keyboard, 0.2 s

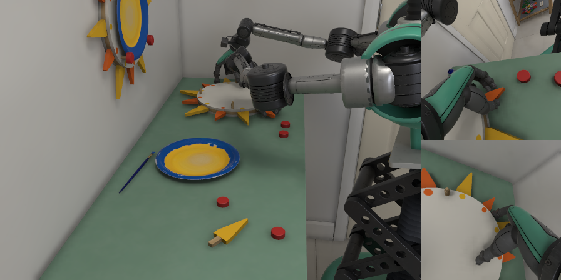R 56 569 1560, 16 98 -12, -74 20 64, 96, tips 16 -12 123, 24 106 124, 6 106 125, -10 40 66, -22 39 60. L 183 582 1322, 4 100 1, -89 4 -45, 24, tips 15 -24 124, 24 -64 125, 7 -62 126, -10 -40 66, -21 -39 60. Base. Camera 603, -1 46 89, 100 3 0

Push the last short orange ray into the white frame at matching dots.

R> x1 L> q1 x2 index 0 2 0 middle 0 -3 -1
